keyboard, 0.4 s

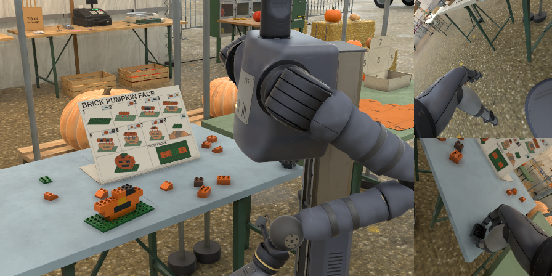R 300 705 1709, 0 100 0, -97 0 24, 15, tips 15 24 124, 16 64 126, 7 43 72, -10 40 64, -21 40 58. L 69 728 890, 6 100 3, 97 -6 24, 96, tips 15 12 123, 21 -106 124, 4 -106 125, -13 -107 122, -28 -104 102. Base. Camera 1523, 0 34 94, 100 0 0

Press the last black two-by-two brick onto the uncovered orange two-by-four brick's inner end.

R> a30 r35 w8 e1 x14 thumb 1 4 -3 index 1 -4 -3 middle 0 0 -3 ring 0 0 -3 little 0 0 -3
